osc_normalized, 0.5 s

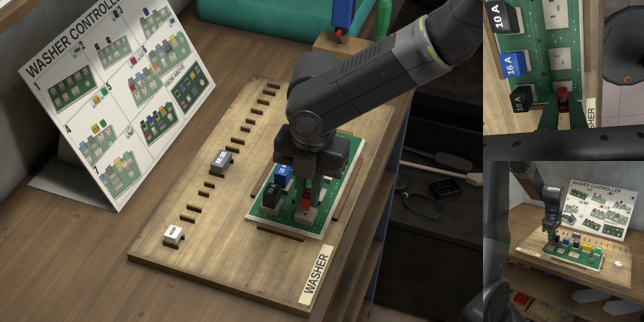R 447 186 89, 0 0 -100, -90 -43 0, 13. Base. Camera -119 851 918, 56 -51 -66, -67 -74 0

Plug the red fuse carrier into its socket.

[-0.004, 0.009, -0.079, 0.000, 0.000, 0.000, 1.00, 0.000, 0.000, 0.000]
